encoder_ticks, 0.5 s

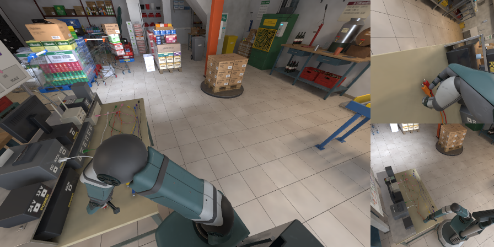R joints -52 35 117 -5 -51, 390 402 31, 44 -20 -88, -4 97 -24, 13, tips 15 26 124, 15 66 125, 6 43 75. Torso joints 657. Base. Head -28 42. Camera 13 133 766, 66 -35 -67, -47 -88 0
1451,2452,3382,1992,1468,13,15,26,124,15,66,125,6,43,75,657,0,0,2048,1728,2526

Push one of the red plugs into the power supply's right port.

1443,2465,3361,2000,1470,16,16,26,124,15,70,126,6,44,75,657,0,0,2048,1729,2526
